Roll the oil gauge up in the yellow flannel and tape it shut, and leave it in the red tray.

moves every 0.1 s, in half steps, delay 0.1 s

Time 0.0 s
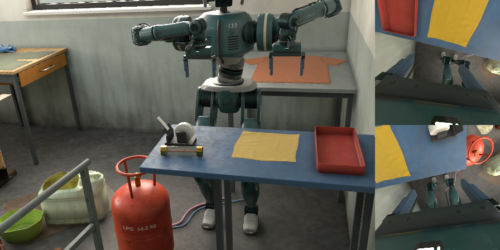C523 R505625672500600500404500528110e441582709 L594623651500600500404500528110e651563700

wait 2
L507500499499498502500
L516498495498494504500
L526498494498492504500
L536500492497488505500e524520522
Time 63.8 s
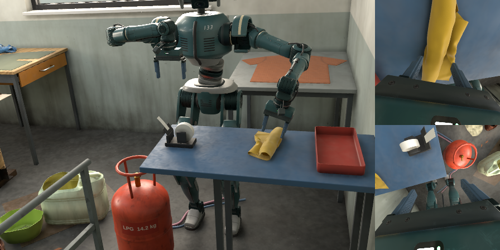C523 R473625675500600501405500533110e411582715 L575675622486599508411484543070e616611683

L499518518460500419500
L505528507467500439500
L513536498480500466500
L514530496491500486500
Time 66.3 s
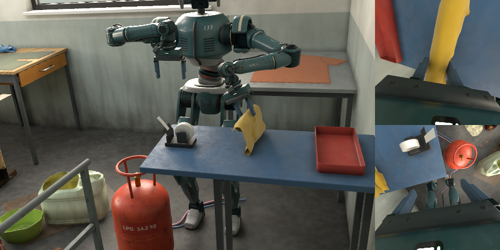C523 R473625675500600501405500533110e411582715 L549659638538591481419542540044e598605670

L455464524e463460480
L464470519e467464485
L469474515e473464487
L481484510
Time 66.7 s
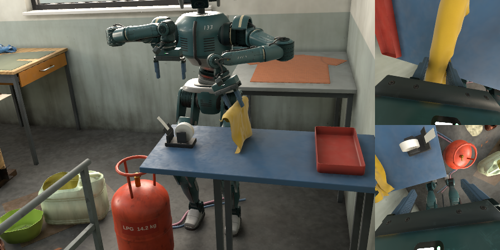C523 R473625675500600501405500533110e411582715 L539651643538591481419542540044e592596666

hold
hold
hold
hold
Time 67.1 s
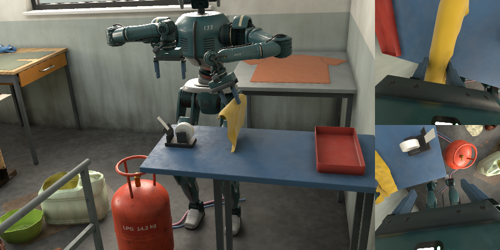C523 R473625675500600501405500533110e411582715 L538650643538591481418542540044e591596666

hold
hold
hold
hold
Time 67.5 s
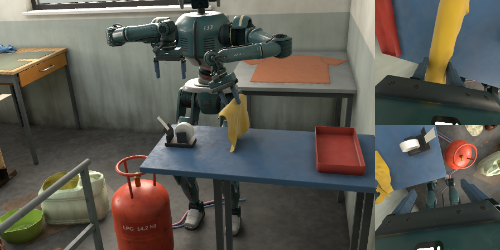C523 R473625675500600501405500533110e411582715 L538650643538591481418542540044e591596666

hold
hold
hold
hold
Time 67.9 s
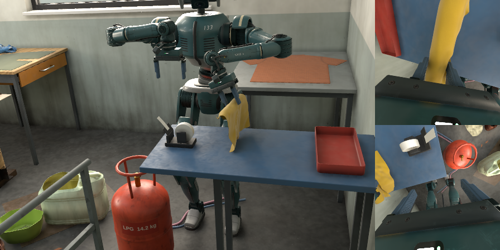C523 R473625675500600501405500533110e411582715 L538650643538591481418542540044e591596666

hold
hold
hold
hold
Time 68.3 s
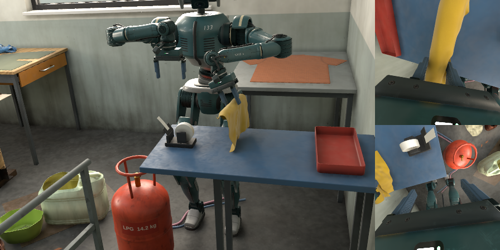C523 R473625675500600501405500533110e411582715 L538650643538591481418542540044e591596666

hold
hold
hold
hold
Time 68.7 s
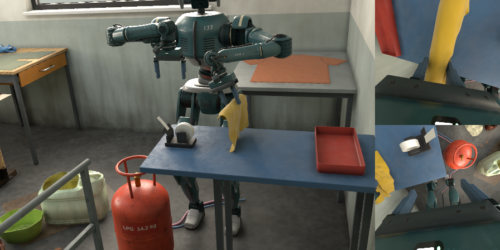C523 R473625675500600501405500533110e411582715 L538650643538591481418542540044e591596666

hold
hold
hold
Re500498500 L519512490505500507500e527488510
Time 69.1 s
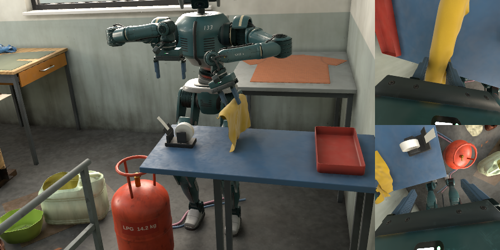C523 R473625675500600501405500533110e411582715 L538650643538591481418542540044e591596666

L541528479509500516500e556490523
L553540474513500525500e574504536
L549546477515500531500e574520540
L544548478517500536500e569532544
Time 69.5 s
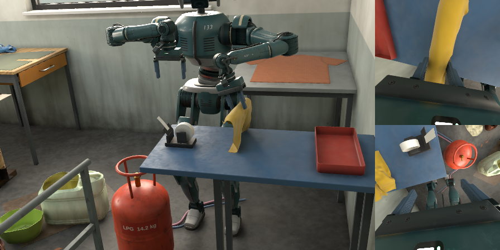C523 R473625675500600501405500533110e411582715 L546657639525596488414527543044e604596673

L541552479518500539500e563528543
L543556480520500538500
L532542483516500529500
L514516491508500515500
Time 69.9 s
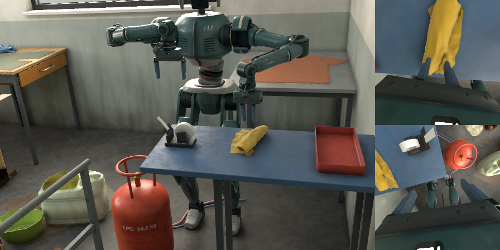C523 R473625675500600501405500533110e411583715 L554667635501600500410501544033e614601679

hold
hold
hold
hold
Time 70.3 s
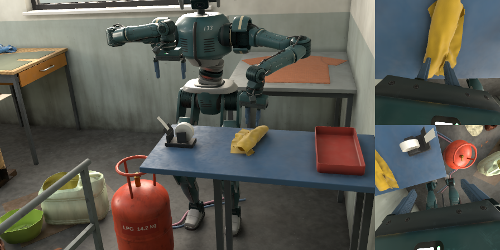C523 R473625675500600501405500533110e411583715 L556669634494600503411493544033e615602681

L496504498497502494540
L491508495493504487540
L488510493491504484540
L488514493488504480532
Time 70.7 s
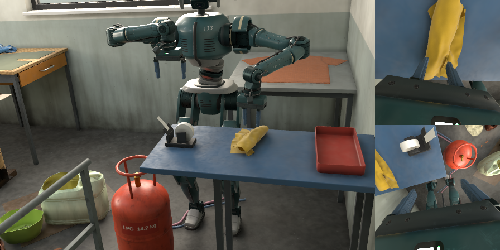C523 R473625675500600501405500533110e411583715 L554670634502600499411502546053e613602679

L485524490483508473500
L484536484480510466500
L491546486487506475500
L503550490494502490500
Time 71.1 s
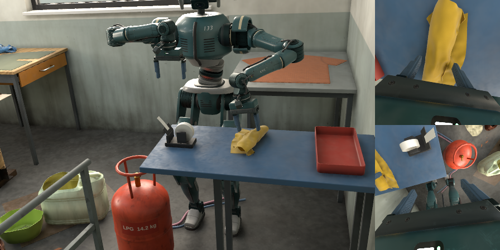C523 R473625675500600501405500533110e411583715 L551676631520597488416523550076e606604674

L511546492
L509534496
L505520498
hold
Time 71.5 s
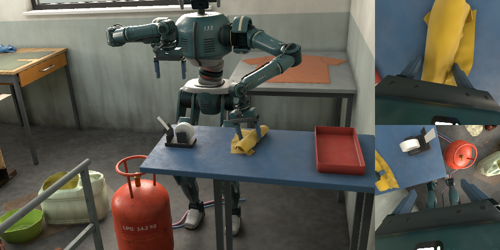C523 R473625675500600501405500533110e411583715 L553685630522597487417525549076e603608673

hold
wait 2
L500502500499500497460
L500504500499500497460
L498504499500500500460
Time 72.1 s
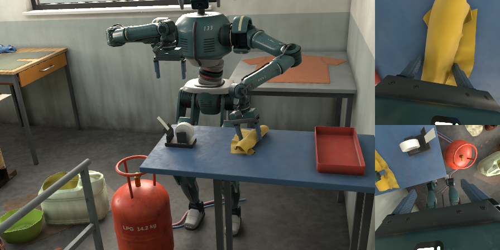C523 R473625675500600501405500533110e411583715 L553685630522597487417526549073e603608673

L498504499500500500490
L500504500500500500490
L500504500500500500490
L500502500500500500490
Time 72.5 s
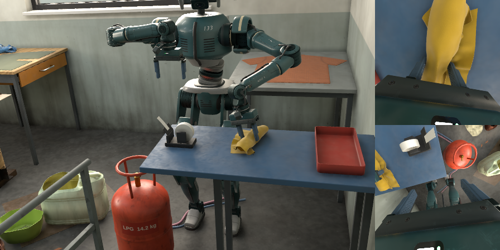C523 R473625675500600501405500533110e411583715 L553686630523596487417526549047e603608673

L500500500500500500490
L500500500500500500490
L500500500500500500490
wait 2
L497484501
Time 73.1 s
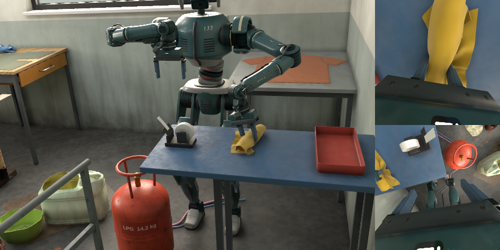C523 R473625675500600501405500533110e411583715 L553686630522597487417526549042e603608673

L494466503e504482500
L490448506e504472497
L489438508502498501500
L493434505503496504500
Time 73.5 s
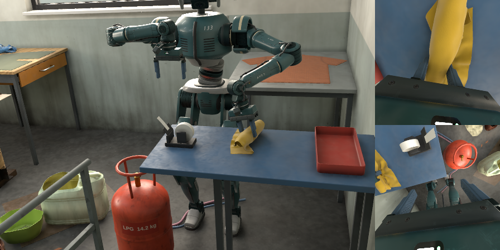C523 R473625675500600501405500533110e411582715 L552680631522597486417526549042e603605672

L498434499502492505500
L509446496506490510500
L519458490509490516500
L531490485511494522500
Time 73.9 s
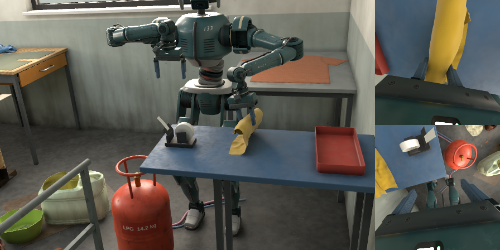C523 R473625675500600501405500533110e411583715 L552666631517598491413519545042e607600675

L537520482512498525500
L540538481513500525500
L538542480513500525500
L536542481513500527500
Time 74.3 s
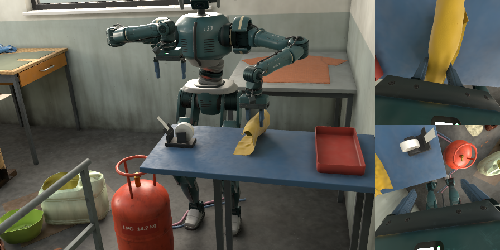C523 R473625675500600501405500533110e411583715 L560670627499600501410499544042e613603679

L535544482514500528500
L533544481513500530500
L532544483514500528500
L535534482512500525500
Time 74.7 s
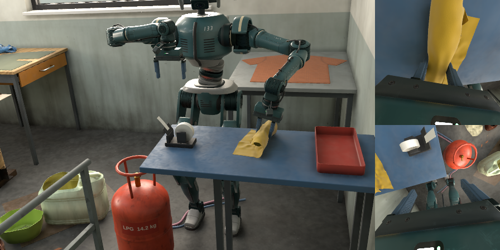C523 R473625675500600501405500533110e411583715 L568680623478597511413475543042e614608681

L535524482509500521500
L532516483506500515500
L525510487504500509500
L515502492503500504500
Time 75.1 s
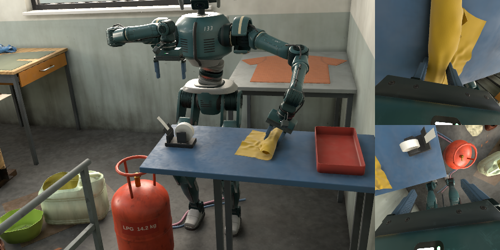C523 R473625675500600501405500533110e411583715 L574685620465592517418461541042e612612679

hold
L500500500500500500500
hold
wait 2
L501504498494500490500e502488496
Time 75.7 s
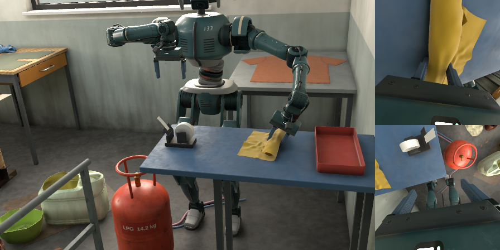C523 R473625675500600501405500533110e411583715 L576685619463591518418459540042e611612679

L503510499487500477500
L505514498481500460500
L509516500475500445500
L512514499470500438500
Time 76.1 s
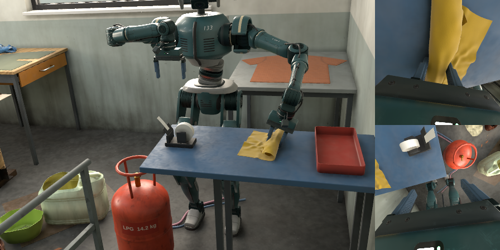C523 R473625675500600500405500533110e411582715 L576686619483598508412481544042e613608680

L512512499468500437500
L508508498473498445500
L508508498477498454500
L506508497486500472500
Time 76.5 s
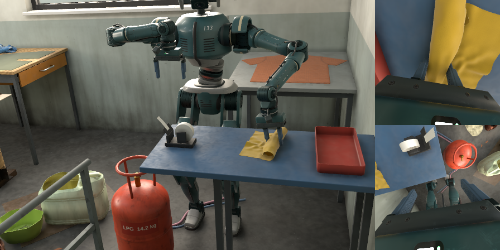C523 R473625675500600500405500533110e411583715 L577686618520597490413523543042e611606678

hold
hold
L504504502501498498530
L501494503
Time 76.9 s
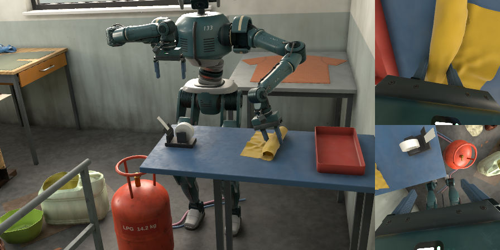C523 R473625675500600500405500533110e411583715 L577686618531594484416535541043e609606676

L492468507501500503500
L486444509507500513500e518474510
L496446503524500545500e533472523
L511468497541500575500
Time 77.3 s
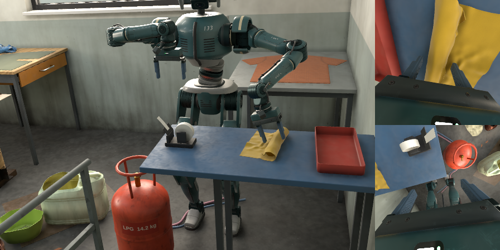C523 R473625675500600501405500533110e411583715 L575678619524596488414527543072e613602679

L516490491540500581500
L512504491533500573500
L507512492529500564500
L496522498523500551500
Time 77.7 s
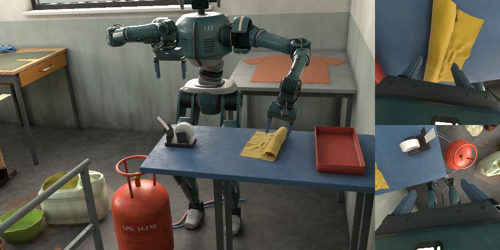C523 R473625675500600500405500533110e411583715 L579676618476596513414473542072e614605680

L485536506517500536500
L484530509510500519500
L491514504503500506500
hold
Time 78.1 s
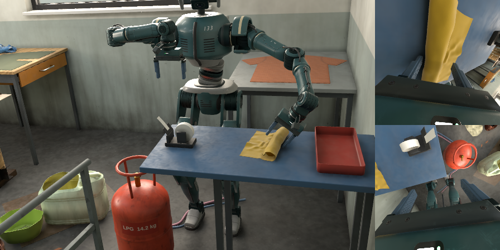C523 R473625675500600501405500533110e411583715 L576682619450583525426444537072e607613677

hold
L500510500500500500462
L500516500
L500516500
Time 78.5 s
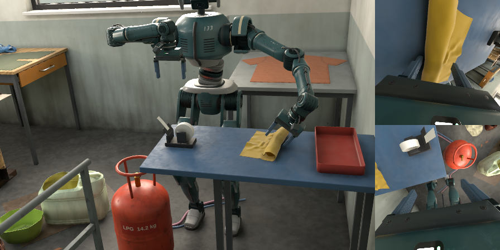C523 R473625675500600501405500533110e411583715 L576683619450583525426444537064e607614676

L497512501
L497508501
L497504501499500497500
L500506500492500485500
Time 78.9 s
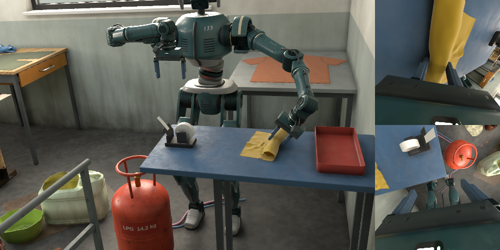C523 R473625675500600500405500533110e411583715 L576684619449583525426444537042e606615676

L502508501485500469500
L504512500476500448500
L509512500469498431500e527456513
L509514500461500420500
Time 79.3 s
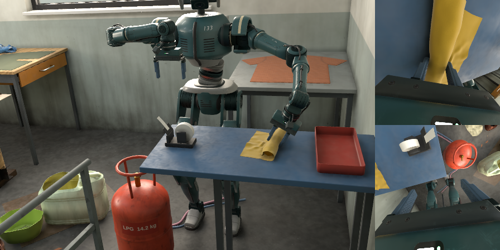C523 R473625675500600500405500533110e411583715 L576684619468593516416464542042e611610679

L511514501456500410500
L510512499453500406500
L511510497454500409500
L509508496464500428500e430514457
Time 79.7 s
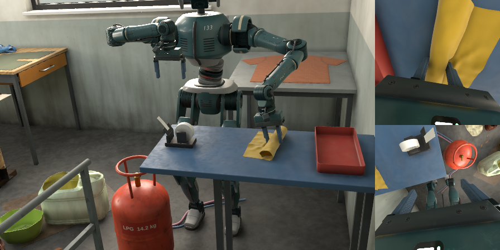C523 R473625675500600500405500533110e411582715 L577684618537591482418541541042e606605674

L506510497480500462500
L507512499493500487490
L507514499
hold
